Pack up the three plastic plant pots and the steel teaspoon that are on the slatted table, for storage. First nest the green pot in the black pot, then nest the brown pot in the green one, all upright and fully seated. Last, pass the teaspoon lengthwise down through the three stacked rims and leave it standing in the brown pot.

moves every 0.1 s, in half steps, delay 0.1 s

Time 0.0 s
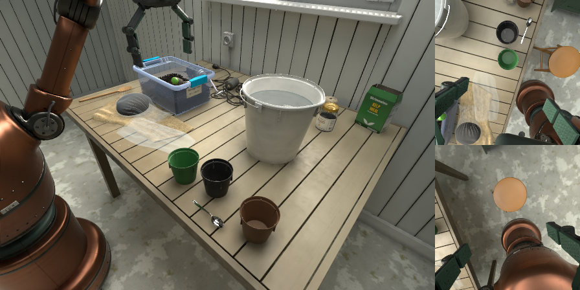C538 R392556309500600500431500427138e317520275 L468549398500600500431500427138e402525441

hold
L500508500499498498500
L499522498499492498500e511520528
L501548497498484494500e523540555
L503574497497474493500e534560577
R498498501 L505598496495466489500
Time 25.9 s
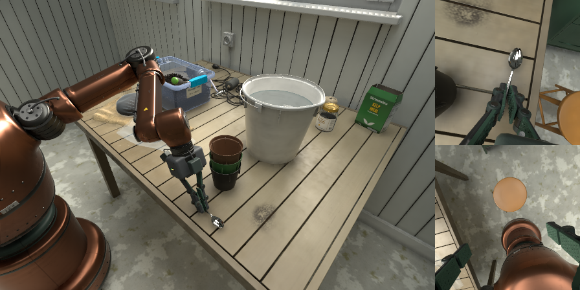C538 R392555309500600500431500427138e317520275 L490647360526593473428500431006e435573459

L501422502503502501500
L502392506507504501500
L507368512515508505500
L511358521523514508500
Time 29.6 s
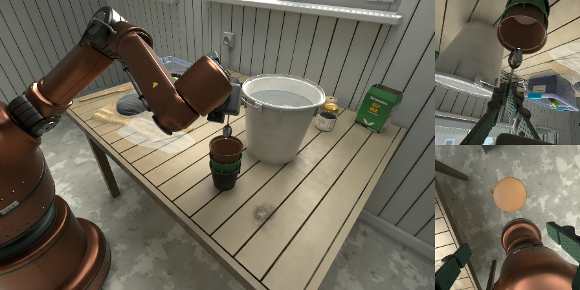C538 R392555309500600500431500427138e317520275 L509582392519560578403500524006e436538407

L498600501
L498606501
L498596501
L498580501
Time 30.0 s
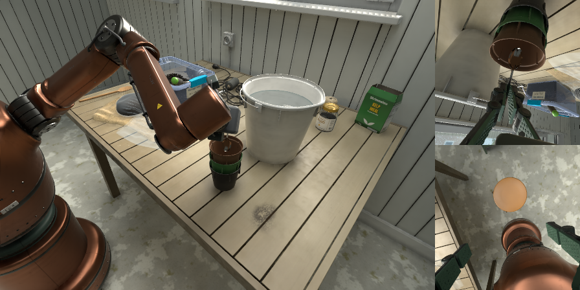C538 R392555309500600500431500427138e317520275 L509596392519560578403500523006e439543408

L500560500
L498546501
L498528501
L498516501
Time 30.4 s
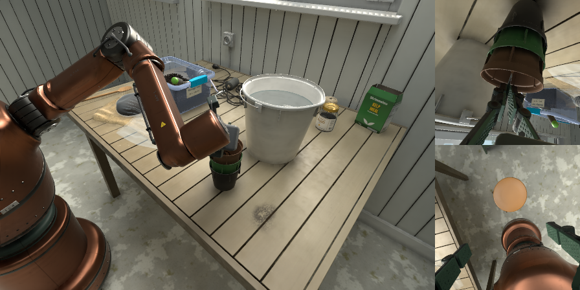C538 R392555309500600500431500427138e317520275 L509607392519560578403500524006e442546408

hold
hold
hold
L500498500500500500524
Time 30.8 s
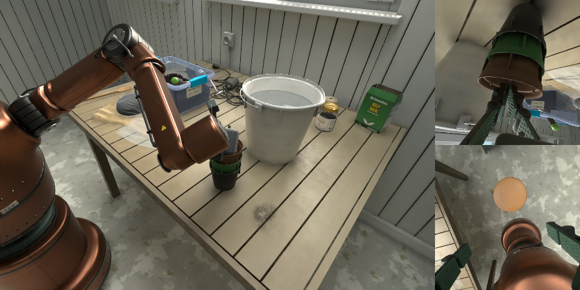C538 R392555309500600500431500427138e317520275 L509609392519560578403500524006e442547409

L500496500
hold
L499494498
L496488491
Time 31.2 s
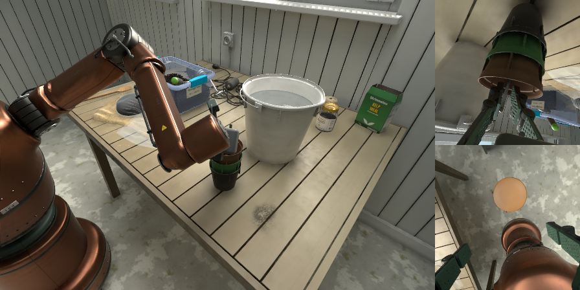C538 R392555309500600500431500427138e317520275 L509609392519560578403500523021e442547408

L493478479e493488479
L488460462
L484442446
L481424432
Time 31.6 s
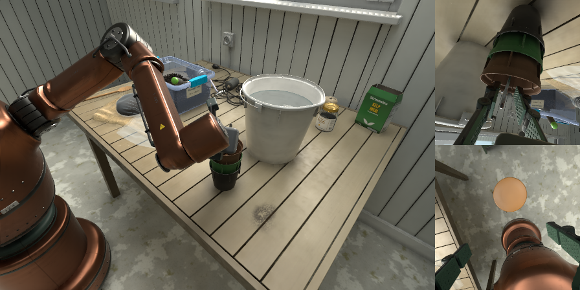C538 R392556309500600500431500427138e317520275 L509606390519560578403500524030e441546406

L479412424
L479408422e476470426
L480414426e468466422
L484428440e466466428
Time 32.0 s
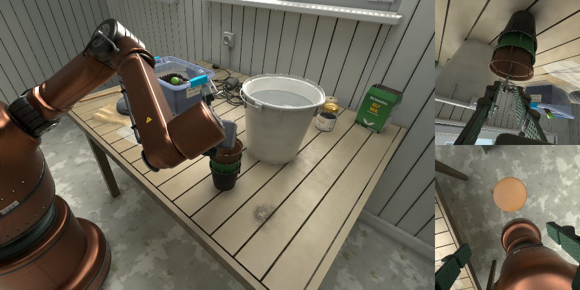C538 R392555309500600500431500427138e317520275 L506594379519560577403500524030e439542398

L488446455e472474442
L491466473
hold
hold
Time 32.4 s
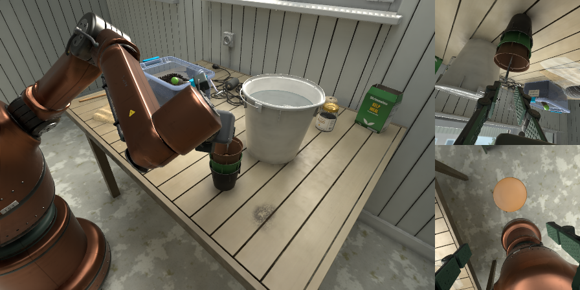C538 R392555309500600500431500427138e317520275 L504585371519560578403500523030e434538388

hold
hold
hold
hold
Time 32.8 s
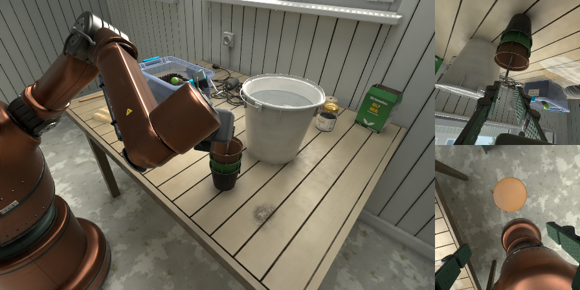C538 R392556309500600500431500427138e317520275 L504584370519560578403500524030e434537388

hold
hold
hold
hold
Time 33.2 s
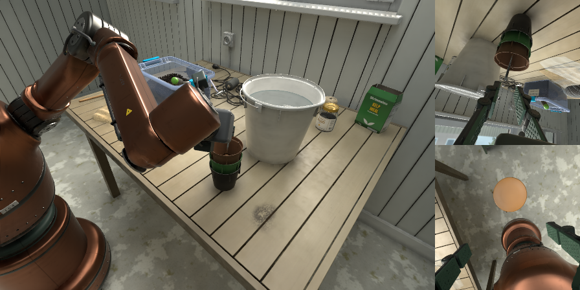C538 R392555309500600500431500427138e317520275 L504584370519560578403500524030e434537388

hold
hold
hold
hold
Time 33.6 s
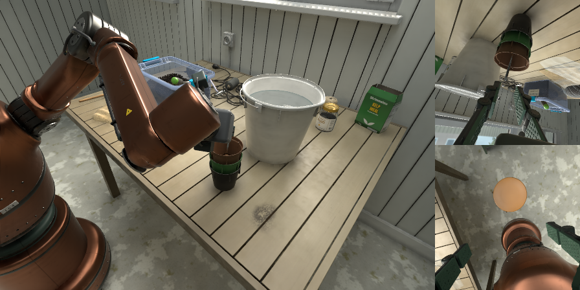C538 R392555309500600500431500427138e317520275 L504584370519560578403500524030e434537388

done
